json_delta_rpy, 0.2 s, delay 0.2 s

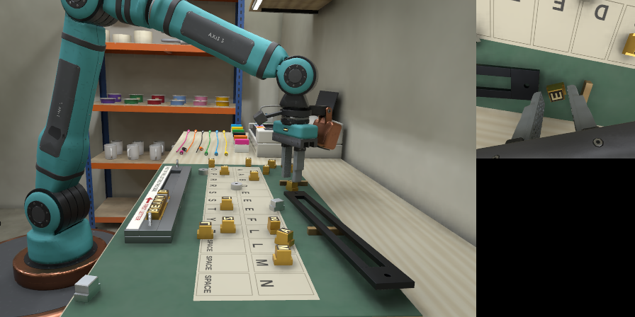R 747 -62 51, 0 0 -100, -63 78 0, 32. Camera 777 -855 263, -19 96 -22, 98 20 3

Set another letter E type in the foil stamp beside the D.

{}
